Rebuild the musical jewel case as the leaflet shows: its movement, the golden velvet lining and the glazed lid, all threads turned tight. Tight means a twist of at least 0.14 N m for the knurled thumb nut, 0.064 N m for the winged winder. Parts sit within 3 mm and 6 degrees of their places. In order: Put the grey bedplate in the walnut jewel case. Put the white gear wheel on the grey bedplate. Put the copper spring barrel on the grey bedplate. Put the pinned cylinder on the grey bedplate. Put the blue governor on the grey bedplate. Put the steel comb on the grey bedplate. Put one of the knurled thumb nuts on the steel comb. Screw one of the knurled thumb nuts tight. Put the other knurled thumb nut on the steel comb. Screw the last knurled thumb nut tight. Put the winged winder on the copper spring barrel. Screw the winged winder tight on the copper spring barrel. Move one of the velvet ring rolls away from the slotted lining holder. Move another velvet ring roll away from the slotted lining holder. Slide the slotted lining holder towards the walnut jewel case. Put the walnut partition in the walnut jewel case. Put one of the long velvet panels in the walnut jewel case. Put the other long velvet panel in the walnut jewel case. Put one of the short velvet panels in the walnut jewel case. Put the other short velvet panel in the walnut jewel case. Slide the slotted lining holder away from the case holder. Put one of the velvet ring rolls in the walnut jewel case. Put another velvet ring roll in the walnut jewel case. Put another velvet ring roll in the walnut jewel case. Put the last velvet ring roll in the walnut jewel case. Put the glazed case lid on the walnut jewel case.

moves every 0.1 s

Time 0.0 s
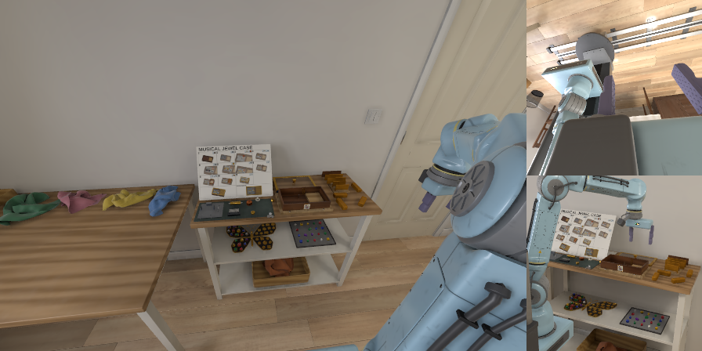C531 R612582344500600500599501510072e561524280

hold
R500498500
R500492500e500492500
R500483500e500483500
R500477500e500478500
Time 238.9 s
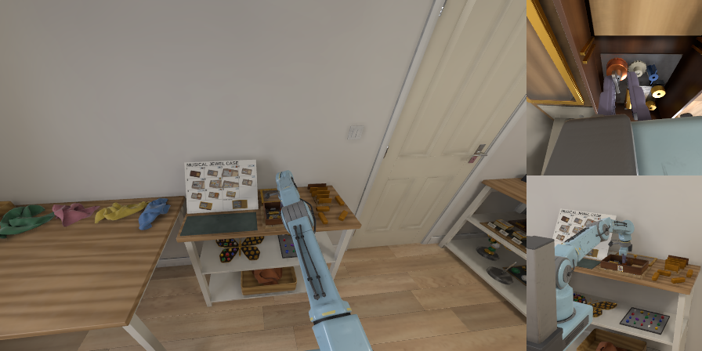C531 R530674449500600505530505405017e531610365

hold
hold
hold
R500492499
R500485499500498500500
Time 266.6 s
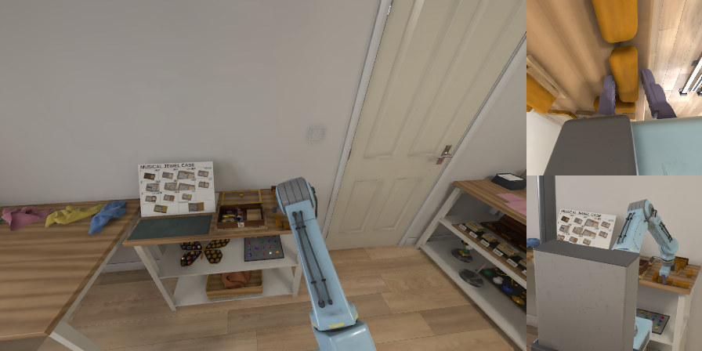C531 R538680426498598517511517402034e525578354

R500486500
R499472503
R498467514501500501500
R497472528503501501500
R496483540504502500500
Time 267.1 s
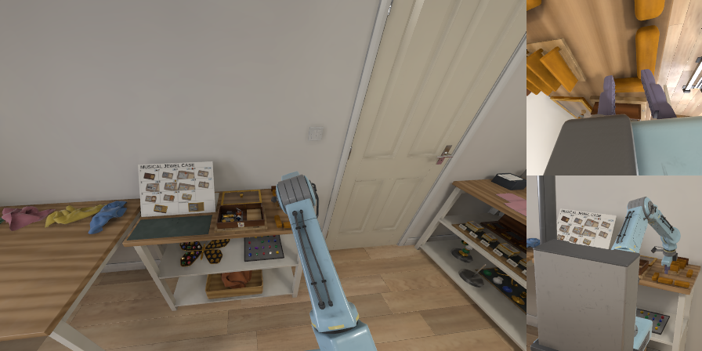C531 R537667434498598520509520403034e525575353

R493492548505502500490
R493498547504501500500
R495499540504501500500
R495498536504501500500
R496499531504501501500
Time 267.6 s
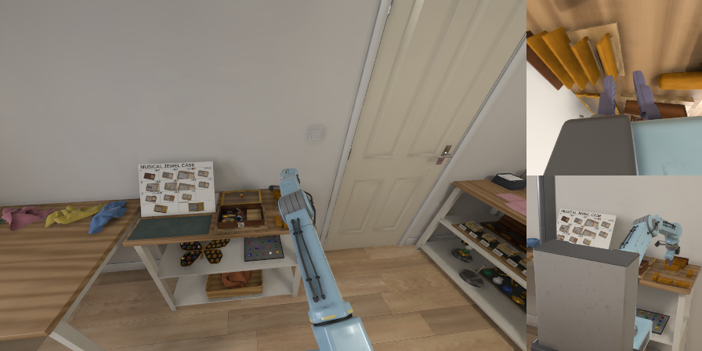C531 R534665456499596527507527404024e528596362

R497500525
R498499516502500500500
hold
hold
hold
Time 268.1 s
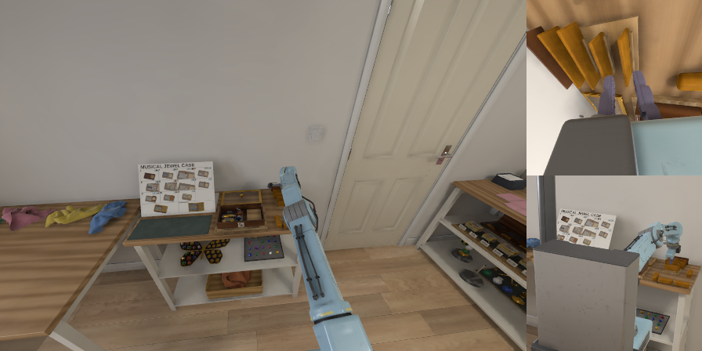C531 R533665461498596529507529404024e533609365

hold
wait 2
R500501501
R501507502501500500500
R502514503
R500517502
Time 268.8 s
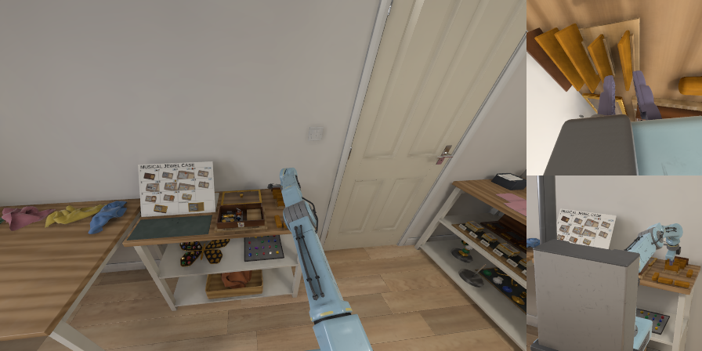C531 R533667462498596530507530405024e534611366

R500517500
R501511494498500499500
R501506488495500499500
R501502485494500500500
R501501484494500500500
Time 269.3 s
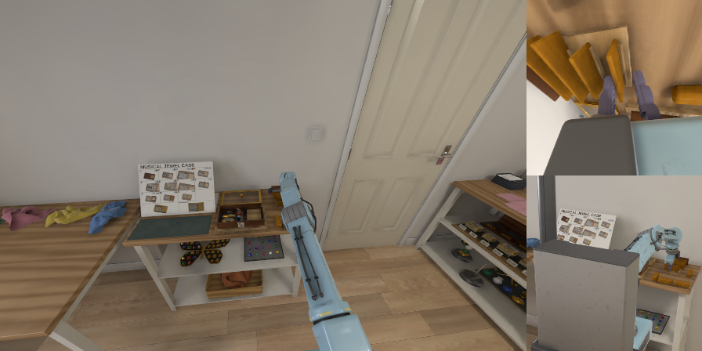C531 R534673459499597525507525404024e532609365

R501501484494500500500
R500501486494500500500
R500501491
hold
R500501504
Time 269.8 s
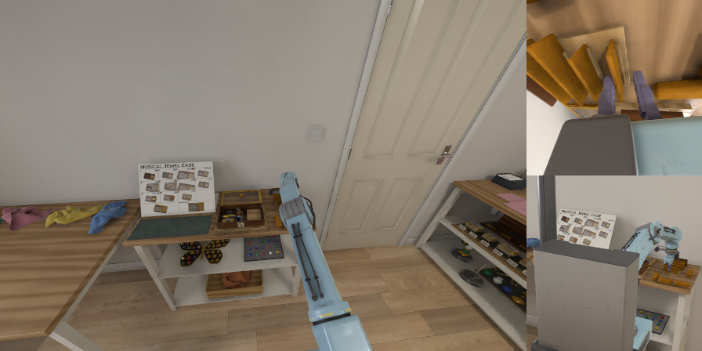C531 R534673453499598517507517402024e530605364

R500501507
R500501506
hold
hold
hold
hold
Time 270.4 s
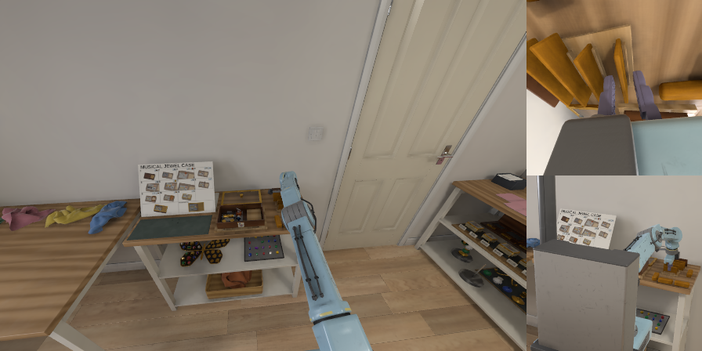C531 R534674455499599517507517402024e532610365

R500506501500500499500
R500513502499500499500
R500515502
R500512502
R499507499
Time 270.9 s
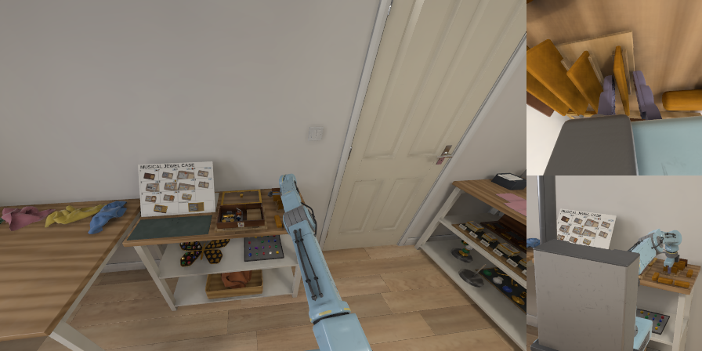C531 R534679456500599516507516402024e534617366

R500504497
hold
hold
hold
R501500500500500500489
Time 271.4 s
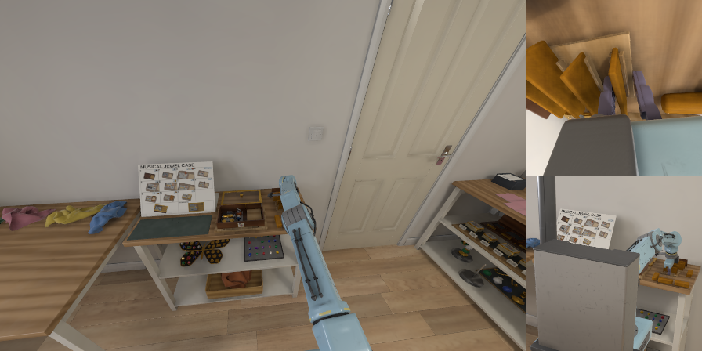C531 R534680455500599516507516402024e533615366

hold
R500500500
hold
hold
R500500500500500500495
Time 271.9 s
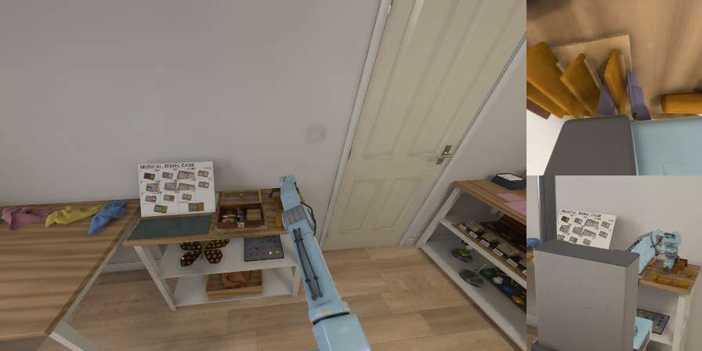C531 R534680455500599516507516402017e533615366

hold
hold
R502500499500498499500
R504500497499496497500
R507500496498493496500
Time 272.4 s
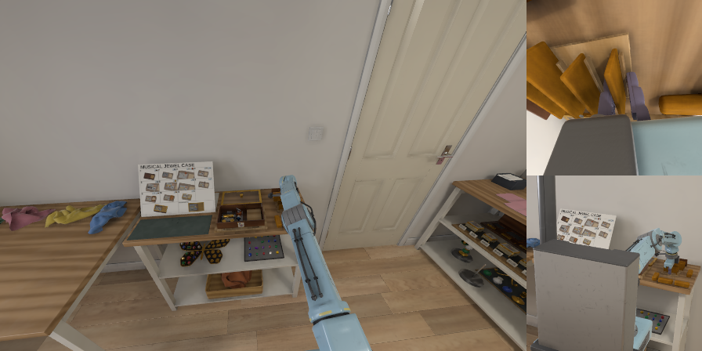C531 R535680454501599516510515402016e532614366

R510500495497490495500
R514500493495487496500
R514500492494485496500
R514501492495484498500
R513501492495484499500
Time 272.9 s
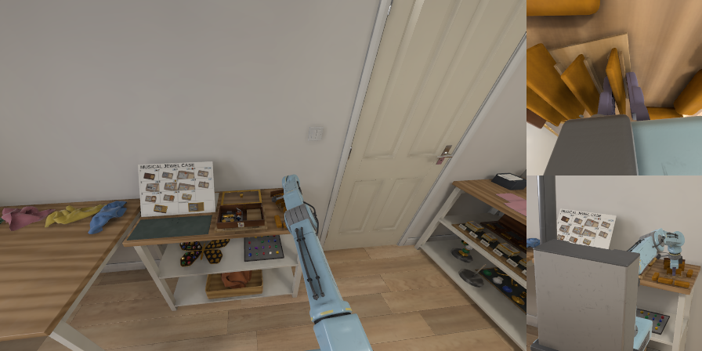C531 R541680451504600508535506406016e535614366

R513500493495483500500
R511500493496483501500
R509500493496483502500
R509500494496483502500
R508500495497483501500
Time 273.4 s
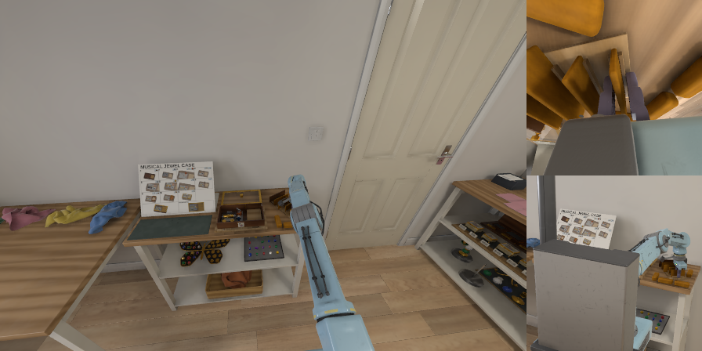C531 R547680447501600501562500422016e540613366

R506500495499483501500
R505500496500483500500
R504500496500483500500
R502500497500482500500
R501500498500483500500
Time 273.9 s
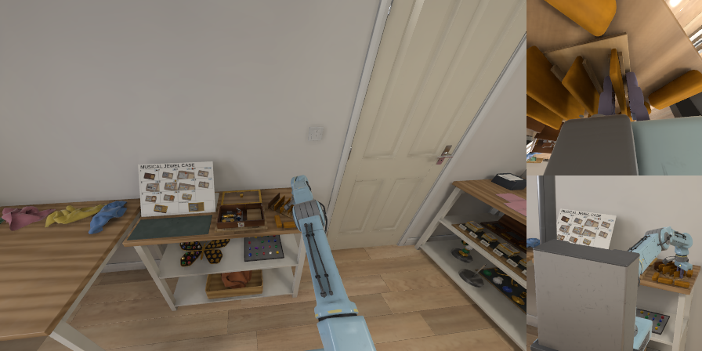C531 R550680445500600500584500446016e541608366

R500500498500485500500
R500500498500487500500
R500500499500490500500
R500500500500494500500
hold
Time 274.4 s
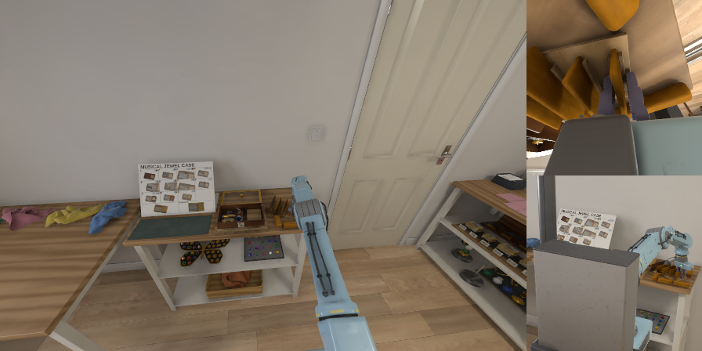C531 R550680444500600500594500465016e542607366

hold
R500500500500499500510
R500500500500499500508
hold
hold
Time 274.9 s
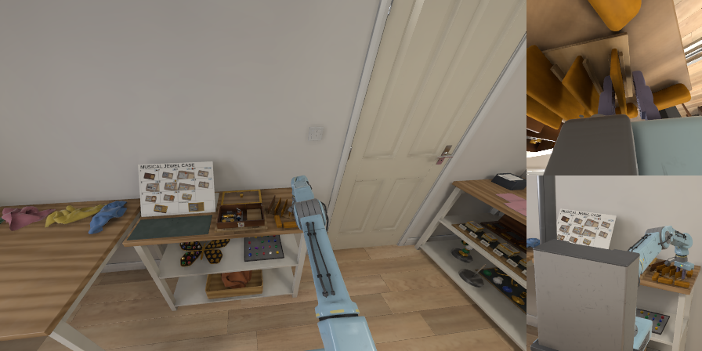C531 R550680444500600500594500466024e542607366

hold
R498500501
R497500501
hold
hold
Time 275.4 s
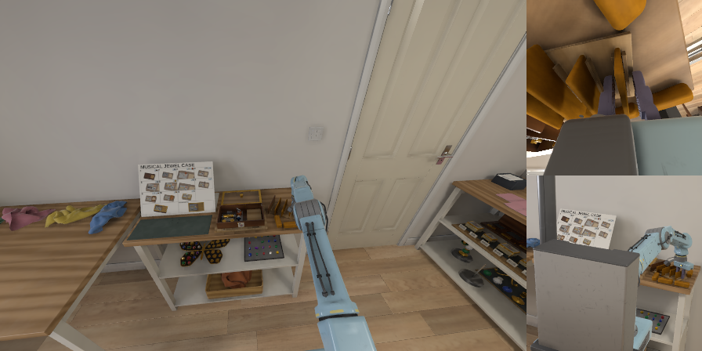C531 R549680444500600500594500466024e541607366

hold
R499487500
R499472500
R496462502501500499500
R490464504503500499500
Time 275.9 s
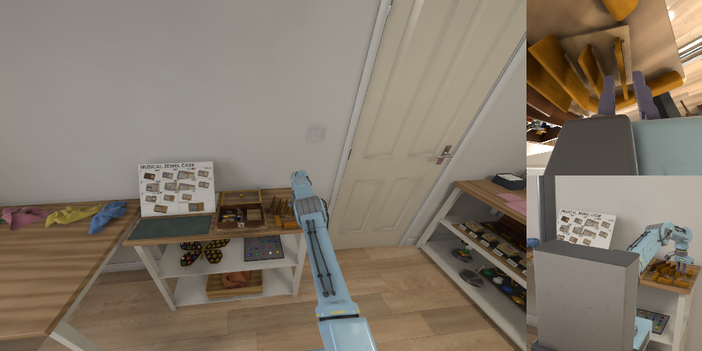C531 R548670445500600501594500466024e541602365

R476473510507500497500
R464486515510500496495
R454499518512500495500
R452504519514500495500
R452506519515500495500
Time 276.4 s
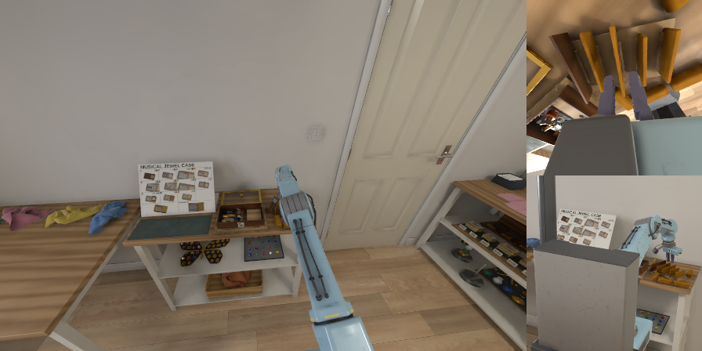C531 R529664453508598520594500466019e527598362

R455507519514500495500
R463506515511500496500
R475504510508500497500
R488502505
hold
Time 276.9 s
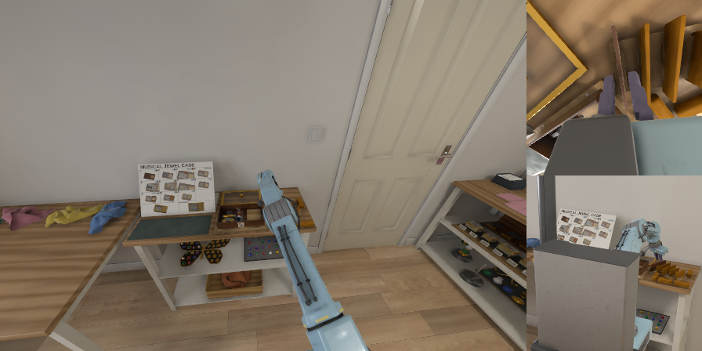C531 R512666459514592536594499466019e516604361

hold
R501500500
hold
hold
hold
R501508500500501500500
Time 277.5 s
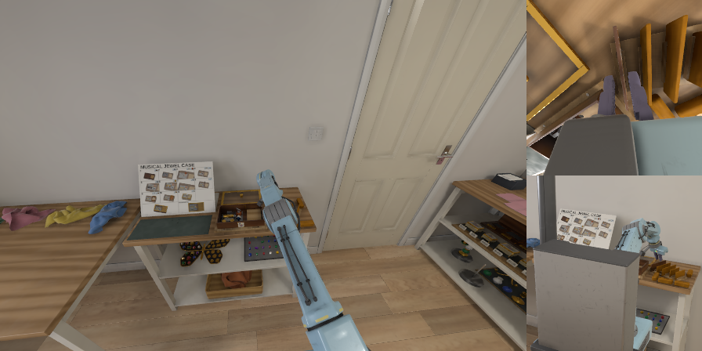C531 R512666459514592537594500466019e516604361

R502515501
R502517501
R501514500
R503508499
R505503498
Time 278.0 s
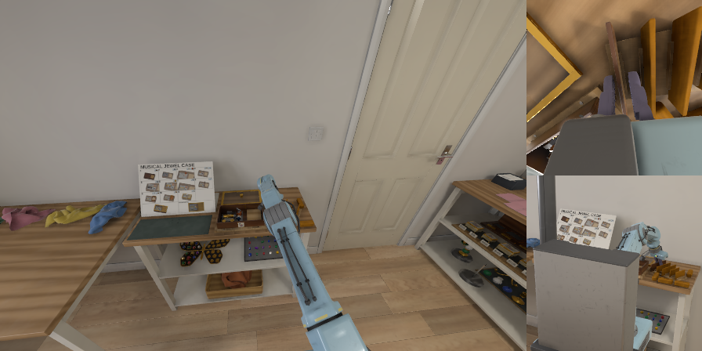C531 R513673459514592536594500465019e516608362

hold
R501500499
hold
R500499500500500500481
hold
